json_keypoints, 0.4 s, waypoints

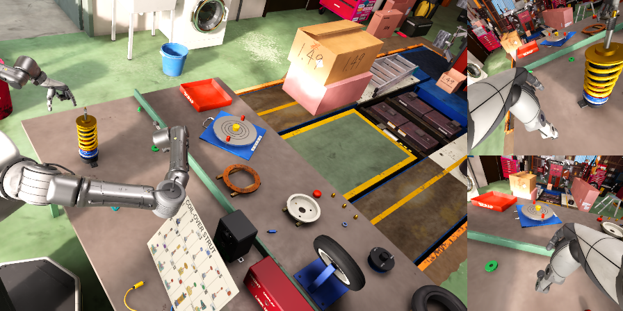R 726 -306 980, 21 35 -91, 84 -55 -1, 33, tips 14 17 124, 16 84 125, 6 47 80, -11 44 72. L 600 241 1006, -11 -24 -97, -91 41 0, 65, tips 10 4 134, 16 -106 135, 7 -47 80, -11 -43 71. Base. Camera -357 -916 2171, 70 21 -68, 46 -86 21
{"right": {"points": [700.4, -348.2, 1089.9, 703.8, -291.9, 980.7, 747.8, -320.7, 979.9], "thumb": [14.0, 17.0, 124.4], "index": [16.0, 84.3, 125.3], "middle": [6.5, 47.2, 80.2], "ring": [-10.9, 43.6, 71.6]}, "left": {"points": [612.5, 269.1, 1121.8, 560.9, 257.8, 1006.0, 638.4, 223.4, 1005.8], "thumb": [9.6, 4.3, 134.0], "index": [16.2, -106.0, 135.5], "middle": [7.1, -47.2, 79.7], "ring": [-10.6, -43.3, 71.3]}, "base": [0.0, 0.0, 0.000]}

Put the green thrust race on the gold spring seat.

{"right": {"points": [773.8, -240.8, 1005.8, 768.7, -187.9, 895.1, 816.4, -209.5, 895.0], "thumb": [13.4, 17.0, 124.3], "index": [15.9, 84.4, 125.3], "middle": [6.5, 47.3, 80.1], "ring": [-10.9, 43.6, 71.1]}, "left": {"points": [612.5, 269.3, 1121.8, 560.6, 258.1, 1006.0, 638.6, 223.5, 1005.8], "thumb": [9.6, 4.9, 134.0], "index": [16.0, -106.5, 135.3], "middle": [7.1, -47.2, 79.9], "ring": [-10.6, -43.7, 70.6]}, "base": [0.1, -0.1, 0.000]}
